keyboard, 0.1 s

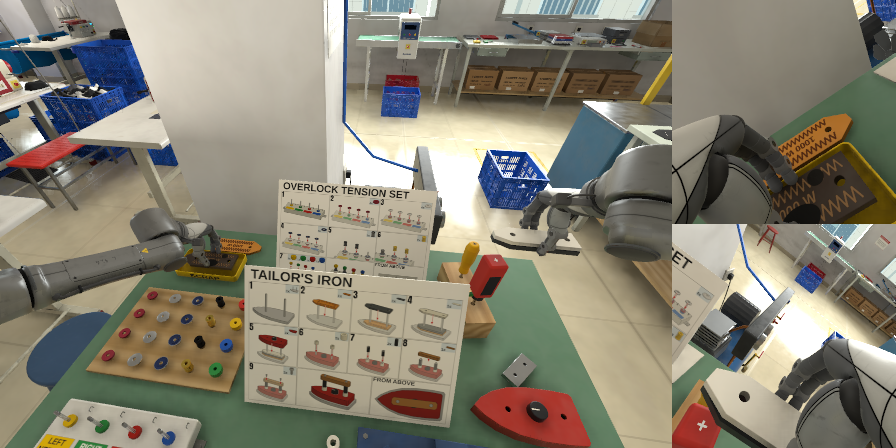R 404 410 438, 0 100 0, 14 0 99, 44, tips 14 20 134, 26 81 135, 7 81 136, -11 46 60. L -371 639 609, 4 100 1, -11 2 -99, 37, tips 14 -24 135, 27 -76 136, 8 -79 136, -11 -47 60. Base. Head 8 40. Camera 694, 0 65 76, 100 0 0

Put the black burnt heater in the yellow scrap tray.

R> x15 L> f6 x14 thumb 0 1 0
